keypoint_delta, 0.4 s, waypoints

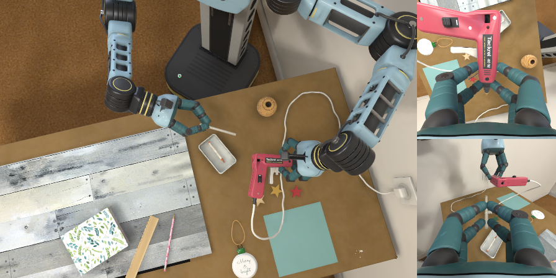R -16 801 176, 92 29 -27, -28 0 -96, 0, tips 19 -6 130, 19 7 130, -19 9 132, -19 -10 132. L 207 820 78, -31 95 1, 3 0 100, 26, tips 18 23 130, 19 -19 131, -19 -12 129, -19 14 130. Camera 1085, 0 99 17, 100 0 0

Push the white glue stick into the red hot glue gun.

R510506497500501499500500500t500501500i500497499m500493498r500507498 L480523528499496502484495534t500480493i500534480m500524487r500473486
